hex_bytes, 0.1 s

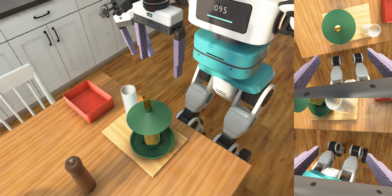R -65 476 745, 30 92 -26, -55 39 73, 128. L 4 367 510, 0 100 0, -67 0 74, 128. Base. Camera 1450, -7 70 71, 100 9 0

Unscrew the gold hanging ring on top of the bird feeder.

80A7A781F7A67F27BD000800800800800800800000800800800
